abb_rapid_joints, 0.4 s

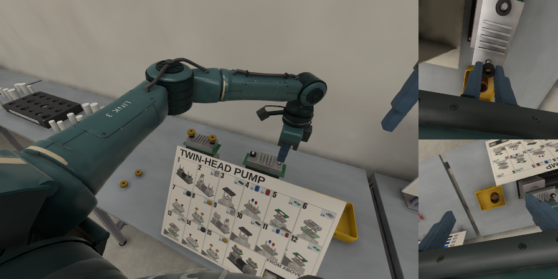R joints 135 35 -103 99 -52 98 -118, 394 -136 477, 0 0 -100, 0 100 0, 110. L joints 93 10 -98 65 96 -85 -32, 546 32 226, -1 0 -100, 100 6 -1, 19. Torso joints 453. Base. Head 29 40. Camera 104 41 611, 67 37 -64, 48 -88 0
T_ROB_R: MoveAbsJ [134.8,34.9,-103.4,98.8,-52.3,97.9,-117.8], vmax, fine, tool0;
T_ROB_R: g_MoveTo 110.0;
T_ROB_L: MoveAbsJ [93.1,10.0,-98.2,65.2,96.2,-84.7,-32.1], vmax, fine, tool0;
T_ROB_L: g_MoveTo 18.7;
Set_torso [453.4];
Set_base [0.0,0.0,0.0];
Set_head [28.6,40.1];

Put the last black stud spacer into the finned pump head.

T_ROB_L: MoveAbsJ [90.7,9.8,-98.9,64.7,94.4,-82.7,-32.2], vmax, fine, tool0;
T_ROB_L: g_MoveTo 0.0;
Set_base [0.0,-0.1,0.0];
